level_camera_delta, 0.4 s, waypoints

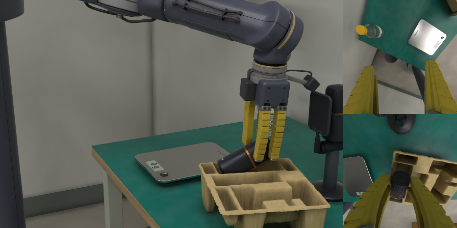R 169 399 990, -6 100 6, 19 7 -98, 44. L 114 209 1367, 0 100 0, -53 0 -85, 110. Camera 1270, 0 31 95, 100 1 0

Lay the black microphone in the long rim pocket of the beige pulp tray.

R500521500500500500487 L500500500500500500501
